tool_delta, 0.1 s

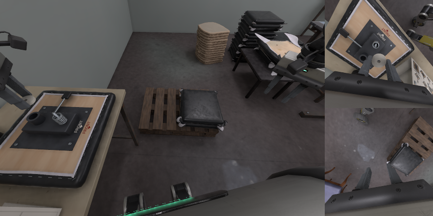R 378 303 291, 0 100 0, -67 0 74, 44. L -392 268 238, 0 100 0, 46 0 -89, 39. Base. Head -12 52. Camera 1249, 0 79 61, 100 0 0

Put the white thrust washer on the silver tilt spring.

R500500500500500500500 L511485543501501501490
